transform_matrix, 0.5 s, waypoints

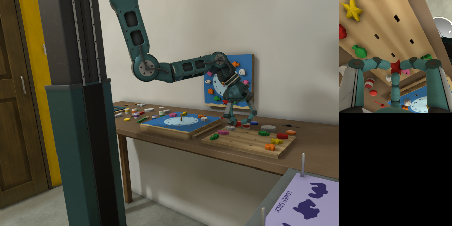R 424 188 62, 0 0 -100, -100 -5 0, 24, tips 0 -21 136, 17 10 136, -18 11 137. Base. Camera 524 -734 325, -36 90 -22, 93 36 -6
matrix: 0.052 -0.999 0.005 0.424 -0.999 -0.052 0.001 0.188 -0.001 -0.005 -1.000 0.062; gripper: 0.024; thumb: 0.000 -0.021 0.136; index: 0.017 0.010 0.136; middle: -0.018 0.011 0.137
base: 0.000 0.000 0.000

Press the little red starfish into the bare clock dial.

matrix: 0.052 -0.999 0.000 0.305 -0.999 -0.052 -0.001 0.200 0.001 0.000 -1.000 0.070; gripper: 0.010; thumb: 0.000 -0.015 0.133; index: 0.007 0.004 0.130; middle: -0.008 0.004 0.130
